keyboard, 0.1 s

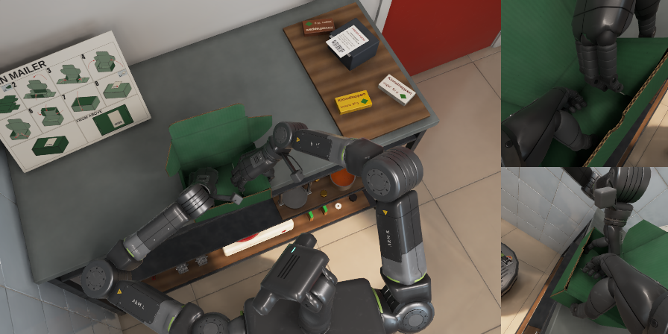R -37 1271 527, -1 100 0, -95 -1 -31, 67, tips 16 6 124, 21 87 125, 4 88 125, -12 88 122, -27 89 109. L -163 1313 516, 0 100 -2, -4 -2 -100, 60, tips 15 -9 125, 20 -83 126, 4 -85 125, -12 -85 122, -27 -87 110. Base. Camera 2191, -4 91 41, 100 4 0

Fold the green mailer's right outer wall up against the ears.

R> d1 w1 x17 thumb 1 -1 0
